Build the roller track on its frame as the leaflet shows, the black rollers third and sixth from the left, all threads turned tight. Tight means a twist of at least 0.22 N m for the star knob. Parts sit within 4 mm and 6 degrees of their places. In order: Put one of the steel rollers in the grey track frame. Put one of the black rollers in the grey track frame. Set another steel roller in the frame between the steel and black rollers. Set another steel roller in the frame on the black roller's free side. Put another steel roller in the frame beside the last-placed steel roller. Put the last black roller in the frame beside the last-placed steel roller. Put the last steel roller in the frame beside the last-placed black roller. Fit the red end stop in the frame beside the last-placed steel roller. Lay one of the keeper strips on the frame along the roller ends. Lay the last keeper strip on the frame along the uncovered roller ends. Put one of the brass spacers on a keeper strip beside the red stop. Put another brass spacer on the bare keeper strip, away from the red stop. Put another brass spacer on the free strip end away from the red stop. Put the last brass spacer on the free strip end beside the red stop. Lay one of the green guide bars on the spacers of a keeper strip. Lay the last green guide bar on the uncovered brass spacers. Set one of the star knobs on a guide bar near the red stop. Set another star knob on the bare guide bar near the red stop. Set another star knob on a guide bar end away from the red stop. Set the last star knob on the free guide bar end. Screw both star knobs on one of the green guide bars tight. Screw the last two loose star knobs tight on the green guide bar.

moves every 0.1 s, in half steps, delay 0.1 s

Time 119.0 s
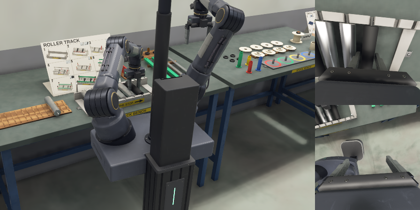C530 R557651670500600500590500543110e575599594 L481738706500600500585500553043e463649636

L484426490
L465420481
L441430470500502500500
L423446462500506500500
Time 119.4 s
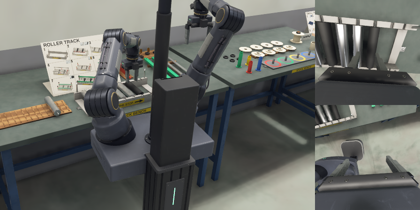C530 R558651670500600500590500543110e575599594 L474721703500600500585500553043e458636630

L415456458500508500500
L413462457500508500500
L413466455500510500500
L409470453498510502500
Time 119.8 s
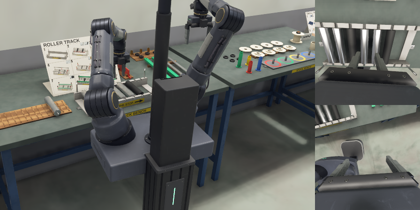C530 R557651670500600500590500543110e575599594 L455713694500600501588499547043e446624621

L409476453498506502500
L407484453
L407492451500496500500
L409496451500492500500
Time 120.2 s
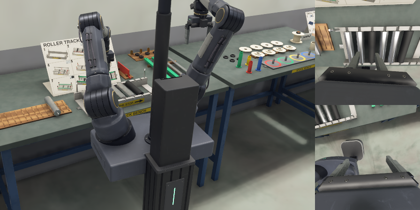C530 R557651670500600500590500543110e575599594 L435710684500600500589500545043e435617613

L411500451500490500500
L413504453500490500500
L429504460500490500500
L451502473500492500500
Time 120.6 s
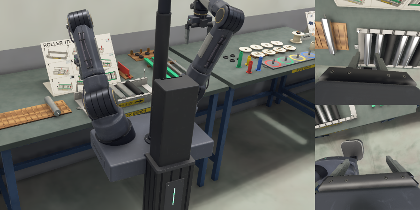C530 R557651670500600500590500543110e575599594 L418710675500600500586500551043e429615607

L472502485
L492500494
hold
hold
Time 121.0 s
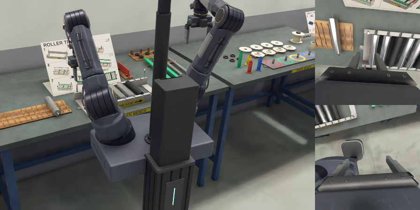C530 R557651670500600500590500543110e575599594 L413711673500600500585500553043e426614605

hold
B503495503
B507486508
B512475514
B518466520
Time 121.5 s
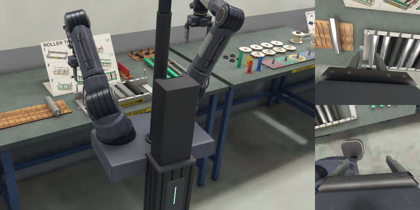C530 R558650674500600500590500544110e579599601 L414711674500600500584500555043e429614608

B523458525
B525453528
B528448531
B530444533
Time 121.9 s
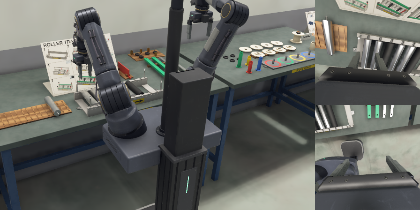C530 R562651696500600500586500551110e589599626 L419711684500600500579500561043e439614620

B531442535
B531443534
B529447532
B527451530
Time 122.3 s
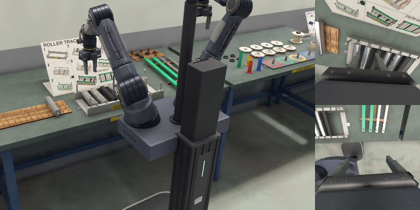C530 R565651725500600500580500560110e598599657 L423711698500600500572500569043e450614636

B524455527
B520462522
B515471517
B510480511
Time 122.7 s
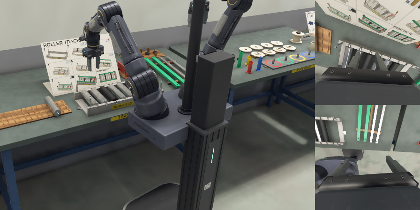C530 R565651744500600500576500565110e602599675 L425711708500600500567500574043e455614645

B504490506
hold
hold
hold
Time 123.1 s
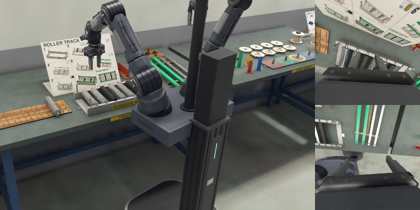C530 R564651749500600500574500567110e604599681 L426711710500600500566500575043e457614648

hold
hold
hold
hold
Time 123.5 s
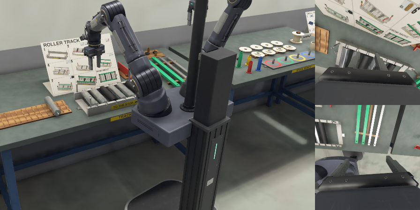C530 R564651749500600500574500567110e603599681 L426711710500600500566500575043e457614648

L485500476500502500500
L465500453500504500500
L450500433500506500500
L442502422500508500500
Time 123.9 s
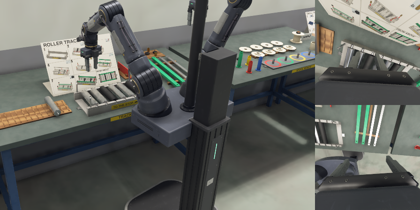C530 R564651749500600500574500567110e603599681 L419711701500600500568500574043e455613643

L436506416500508500500
L436506420500508500500
L434508420500506500500
L434512422500506500500
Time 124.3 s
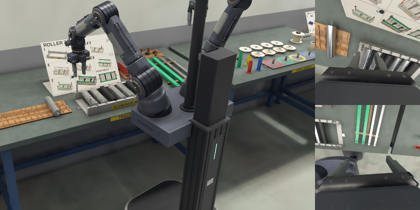C530 R564651749500600500574500567110e603599681 L405713684500600500572500570043e449613633

L434516426500508500500
L434520424500510502500
L434526426500514502500
L436530430500518500500
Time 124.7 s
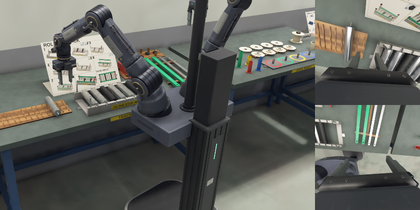C530 R564651749500600500574500567110e603599681 L392717669500600500576500565043e444615628

L440542434500518500500
L446554440500516500500
L465552463500510502500
L485544482500504502500
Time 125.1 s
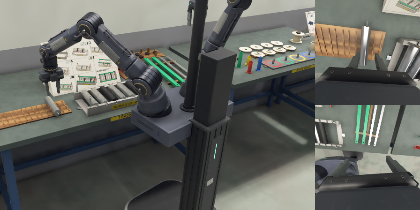C530 R564651749500600500574500567110e603599681 L379728656500600500584499554043e435624624

L496526492
hold
hold
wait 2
L504498500
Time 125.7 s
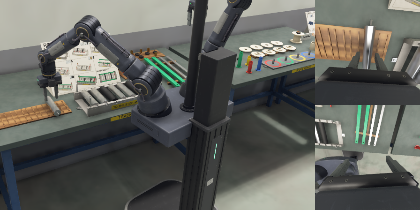C530 R564651749500600500574500567110e603599681 L378732655500600500584500554043e433626624

L504498502
hold
hold
hold
L502518498
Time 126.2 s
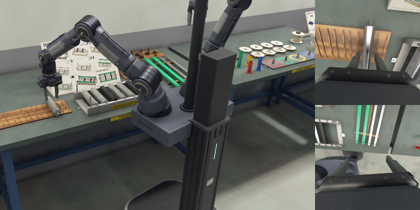C530 R564651749500600500574500567110e603599681 L378731655500600500584500554043e433626624

L502536498500502500500
L500540498
L500536500
L502532500
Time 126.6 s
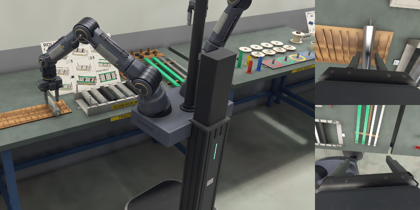C530 R564651749500600500574500567110e603599681 L378739655500600500585500553043e430630626

L502526498
L502514498
L502504498
hold
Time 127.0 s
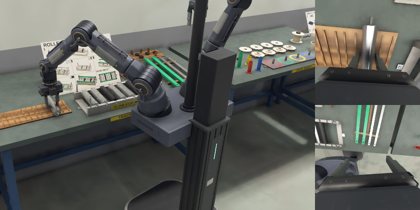C530 R564651749500600500574500567110e603599681 L378744655500600500585500553043e429632626

L502498500500500500483
hold
hold
hold
hold
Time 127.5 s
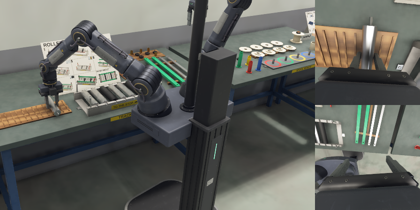C530 R564651749500600500574500567110e603599681 L378744655500600500585500553035e429632627

hold
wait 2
R520486505500506500500 L504472500
R540476511500514500500 L508444502
R557482520500520500500 L528424511500498500500
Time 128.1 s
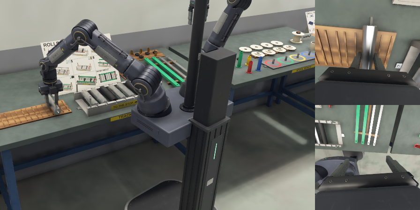C530 R568648750500600500577500563110e603599681 L379738656500600500585500553035e431629626

R569500528500524500500 L549416519500494500500
R565528532500526500500 L565422530500494500500
R557554532500528500500 L575432534500494500500
R541570525502526500500 L581446536500494500500
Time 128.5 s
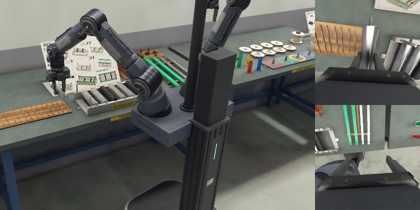C530 R581654757500600499588500547110e601598681 L392722662500600500582500557035e442616624

R528576517502520500500 L583452538
R516564508500512500500 L589460543500498498500
R506542502 L589470543500498498500
R502522498 L591478545
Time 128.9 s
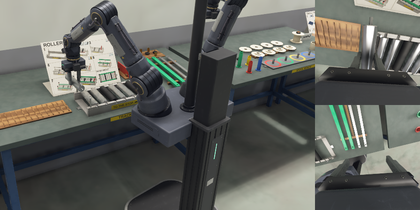C530 R585667760500600500593500538110e600597684 L411714671500600500581500559035e453608624

L591482545
L595486547
L593490545
L595494545
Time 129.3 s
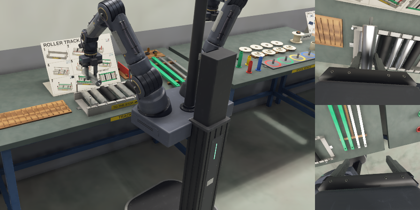C530 R585668760500600500593500538110e600597684 L431711681500600500581500559035e460604626

L595498547
L595500547500502500500
L591502545
L591506545500504500500
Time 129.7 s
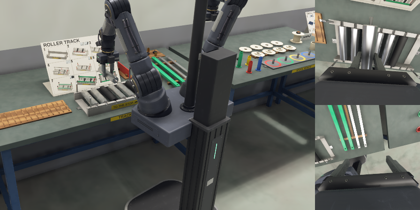C530 R585668760500600500593500538110e600597684 L451711692500600500581500558035e465603633

L591510545
L591512545502504498500
L593516547502504498500
L589520545
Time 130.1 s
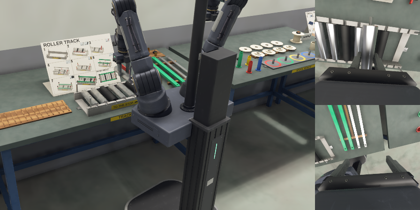C530 R585668760500600500593500538110e600597684 L471715702500600500583500556035e472604643

L587526543500504500500
L585536540
L575546536502504500500
L549546523
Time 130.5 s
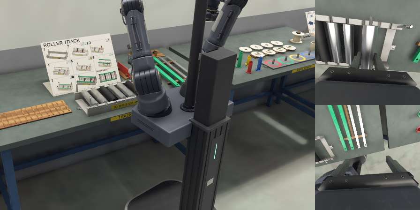C530 R585668760500600500593500538110e600597684 L490723712500600500584500554035e480609657

L526542511
R498498496 L510524502
hold
hold
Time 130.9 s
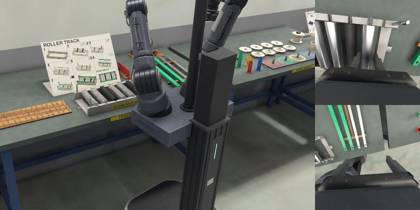C530 R585668760500600500593500538110e600597684 L493729714500600501585500553035e483612662

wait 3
R500498496 L498498496
R500496494 L496498496
hold
hold
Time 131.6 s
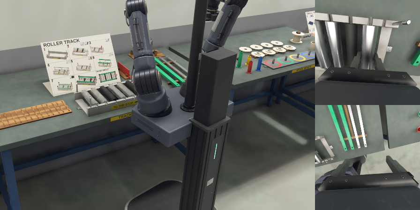C530 R585668760500600500593500538110e600597683 L493729713500600501585500553035e482612662

hold
L500516496
L500534496500502500500
L500534498
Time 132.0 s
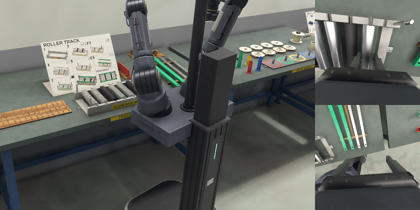C530 R585668759500600500593500538110e600597683 L493733713500600500585500553035e482614664

L502524498
L500520496
L500518496
L500510498
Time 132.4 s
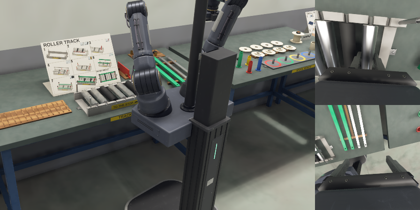C530 R585668759500600500593500538110e600597683 L493739713500600500585500553035e483617668

hold
hold
R476510503502496500460 L500500498500500500510
R448524510502490500460 L500494498500500500508
